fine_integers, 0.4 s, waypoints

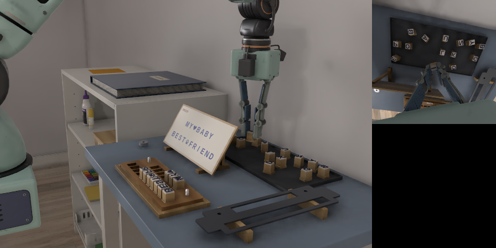R 590 15 89, 0 0 -100, 43 -90 0, 17. Base. Camera 59 -674 333, 44 86 -26, 89 -46 0
59000,1499,8869,-30619,-6924,-42,1716,0,0,0

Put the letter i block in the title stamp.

52521,2038,15594,-31279,2762,67,934,43,13,4
